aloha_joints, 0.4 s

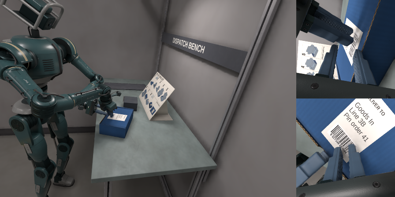R joints 67 29 -79 94 75 -69 2, 488 -33 97, 11 35 -93, 87 -49 -9, 12. L joints 47 14 -100 106 -33 -96 7, 448 -13 101, 98 0 -21, -21 1 -98, 28. Torso joints 504. Base. Camera 743 -903 648, -3 91 -41, 99 10 14
[0.821, 0.242, -1.742, 1.841, -0.574, -1.680, 0.115, 0.26, 1.177, 0.514, -1.386, 1.636, 1.306, -1.205, 0.035, 0.11, 0.504, 0.000, 0.000, 0.000]

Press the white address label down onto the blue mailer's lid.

[0.908, 0.368, -1.697, 2.086, -0.499, -1.751, 0.023, 0.36, 1.270, 0.617, -1.305, 1.588, 1.470, -1.314, -0.124, 0.36, 0.504, 0.000, 0.000, 0.000]
